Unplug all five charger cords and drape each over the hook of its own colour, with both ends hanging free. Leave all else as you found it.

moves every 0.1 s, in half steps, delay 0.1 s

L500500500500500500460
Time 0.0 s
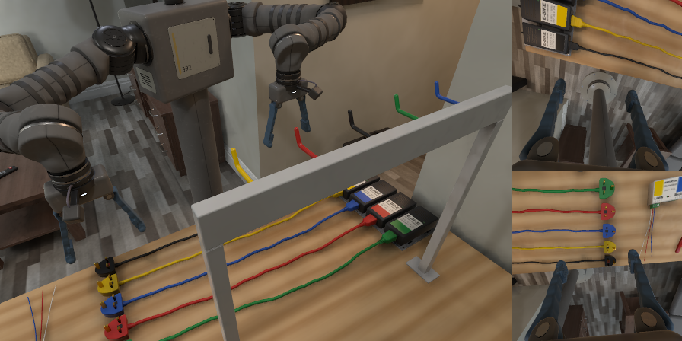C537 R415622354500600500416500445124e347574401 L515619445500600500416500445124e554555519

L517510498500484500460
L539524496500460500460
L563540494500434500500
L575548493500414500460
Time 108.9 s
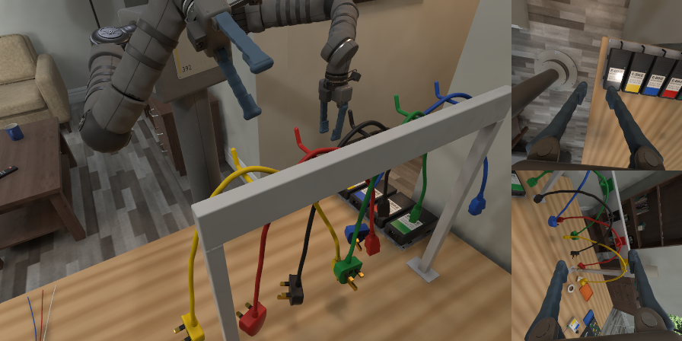C537 R496550365549556433515419443124e414577393 L550628463500600500548500412040e564549545

hold
hold
hold
hold
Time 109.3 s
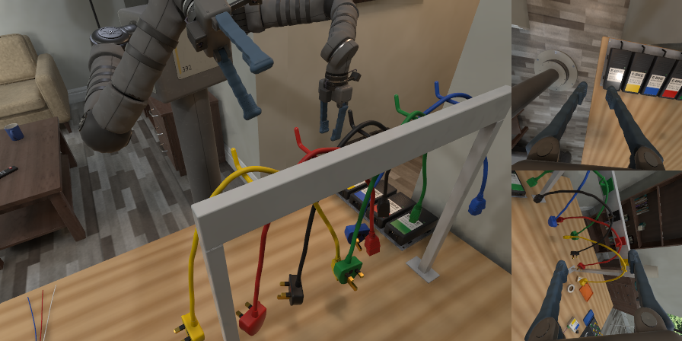C537 R496550365549556433515419443124e414577393 L550628463500600500548500412040e564549545

hold
hold
hold
hold
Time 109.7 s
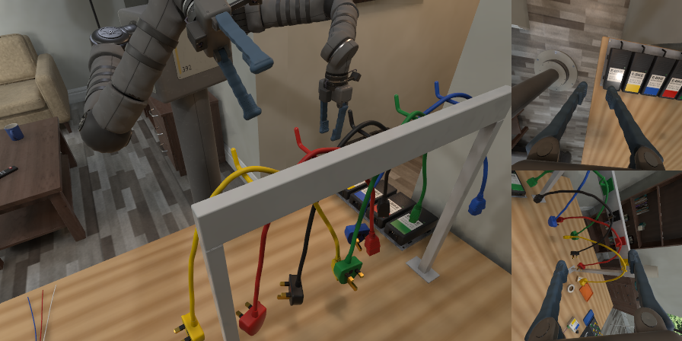C537 R496550365549556433515419443124e414577393 L550628463500600500548500412040e564549545

done
